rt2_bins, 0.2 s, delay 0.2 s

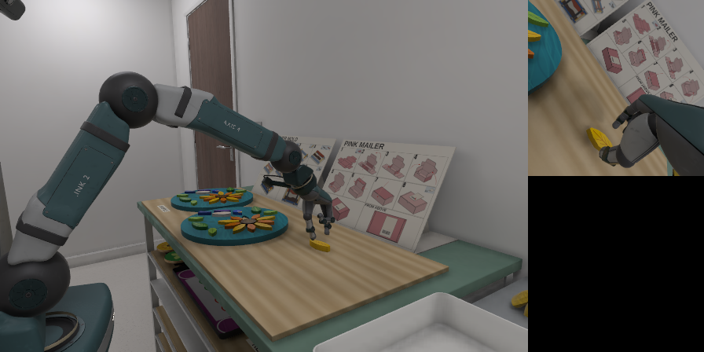R 654 196 56, 4 -11 -99, 90 44 -1, 23, tips 15 20 124, 15 74 126, 7 44 74. Base. Camera 313 -607 362, 23 96 -17, 97 -24 -3

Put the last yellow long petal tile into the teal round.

0 128 128 128 128 128 128 192 128 128 128 128 128 128 128 128 128 128 128 128
